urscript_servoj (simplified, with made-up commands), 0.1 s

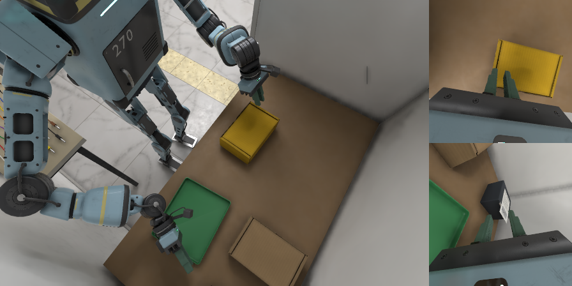R joints 52 62 -79 89 -20 -55 25, 547 -520 105, 83 -46 -31, 26 -17 95, 35. L joints 42 7 -34 98 15 -100 26, 513 87 144, 40 -8 -91, -18 -98 0, 15. Torso joints 516. Base. Camera 608 -405 876, -21 33 -92, 89 46 -4
right: servoj([0.9024, 1.0888, -1.3737, 1.5577, -0.3547, -0.9666, 0.4443])
right: rq_move(175)
left: servoj([0.7316, 0.1160, -0.5860, 1.7103, 0.2636, -1.7467, 0.4568])
left: rq_move(221)
set_torso([0.516])
set_base([0.000, 0.000, 0.0000])

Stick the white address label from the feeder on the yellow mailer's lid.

right: servoj([0.8670, 1.0330, -1.3725, 1.3541, -0.5150, -0.9378, 0.5928])
left: servoj([0.7412, 0.1176, -0.5804, 1.6928, 0.2689, -1.7378, 0.4485])
set_base([0.000, 0.000, 0.0003])
